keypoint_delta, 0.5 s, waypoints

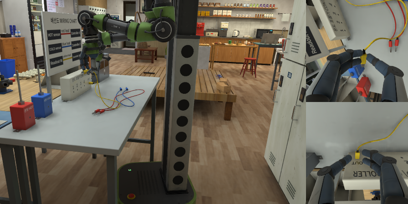R -357 329 1574, -15 99 1, -5 0 -100, 24, tips 0 -21 145, 12 20 146, -12 20 146. L -322 225 1198, -36 86 36, 65 51 -56, 8, tips 0 29 142, 12 4 138, -12 4 139. Base. Camera 437, 1 31 95, 100 -3 0

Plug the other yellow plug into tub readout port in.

R500499497499501497500501506t500500500i500500500m500500500 L500500497494496506504504497t500493499i500509494m502504497 B495480464
